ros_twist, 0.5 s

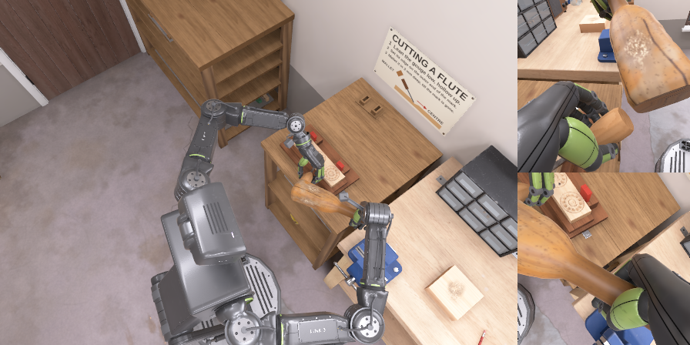R 506 -28 1044, -36 -14 -92, 74 56 -37, 0, tips 14 47 120, 21 44 123, 4 45 122, -12 46 118, -27 47 108. L 451 206 976, -36 -35 -86, -65 76 -4, 32, tips 13 -22 124, 22 -69 125, 4 -69 125, -12 -65 122, -27 -66 109. Base. Camera 95 -264 2278, 14 39 -91, 93 -38 -2

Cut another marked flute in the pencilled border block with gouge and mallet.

right_twist: {linear: {x: -0.051, y: -0.050, z: 0.041}, angular: {x: 0.04, y: 0.09, z: 0.22}}
right_gripper: {position: 0.000}
right_thumb: {thumb_x: 0.000, thumb_y: 0.000, thumb_z: 0.000}
right_index: {index_x: 0.000, index_y: 0.000, index_z: 0.000}
right_middle: {middle_x: 0.000, middle_y: 0.000, middle_z: 0.000}
right_ring: {ring_x: 0.000, ring_y: 0.000, ring_z: 0.000}
right_little: {little_x: 0.000, little_y: 0.000, little_z: 0.000}
left_twist: {linear: {x: -0.001, y: -0.004, z: 0.001}, angular: {x: 0.00, y: 0.00, z: 0.00}}
left_gripper: {position: 0.017}
left_thumb: {thumb_x: 0.000, thumb_y: 0.001, thumb_z: 0.002}
left_index: {index_x: -0.002, index_y: 0.002, index_z: 0.000}
left_middle: {middle_x: 0.000, middle_y: 0.000, middle_z: 0.000}
left_ring: {ring_x: 0.000, ring_y: -0.003, ring_z: 0.002}
left_little: {little_x: 0.000, little_y: 0.000, little_z: 0.000}
cmd_vel: {linear: {x: -0.001, y: -0.001}, angular: {z: -0.001}}
